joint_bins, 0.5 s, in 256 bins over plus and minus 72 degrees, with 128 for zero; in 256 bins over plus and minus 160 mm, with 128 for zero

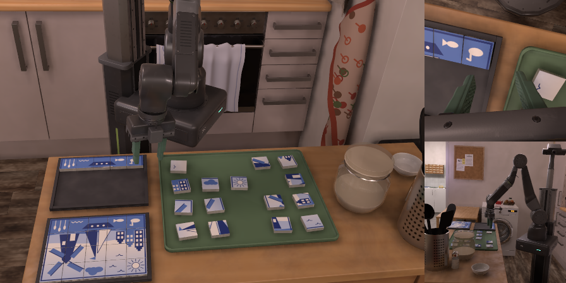R joints 63 30 109 -8 41 -16, 153 -377 47, -8 -4 -100, 65 75 -9, 54. Torso joints 490. Base. Camera 659 -1194 825, -30 74 -60, 91 41 6

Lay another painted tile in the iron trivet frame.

106 136 109 133 140 56 125 128 128 128 128
